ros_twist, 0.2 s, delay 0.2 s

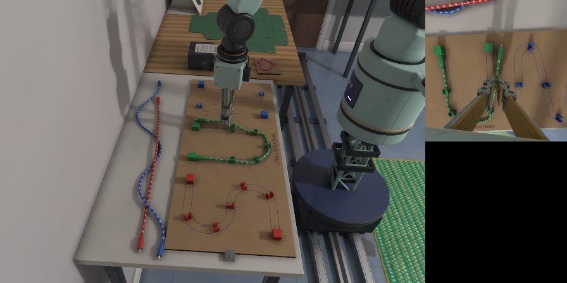R 639 246 41, 0 0 -100, -19 -98 0, 6. Camera 677 1102 757, 0 -72 -70, -100 -4 4

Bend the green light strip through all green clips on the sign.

twist: {linear: {x: -0.002, y: 0.011, z: -0.028}, angular: {x: 0.01, y: -0.01, z: 0.15}}
gripper: {position: 0.000}
